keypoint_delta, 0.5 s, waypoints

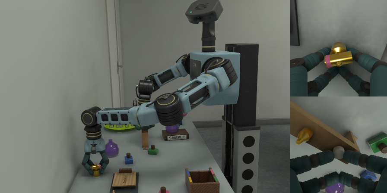R -36 452 1309, -14 99 -10, 60 0 -80, 11, tips 19 -13 108, 19 14 108, -19 6 107, -19 -6 107. L -216 512 1048, 0 100 0, -99 0 -12, 23, tips 19 19 131, 19 -19 131, -19 -7 131, -19 7 131. Base. Camera 531, -1 21 98, 100 4 0

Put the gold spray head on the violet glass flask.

R496431497505499491493499508t500503499i500495497m500496497r500504497 L500496500517500501483500497t500490497i500515495m500512494r500488494 B500500500
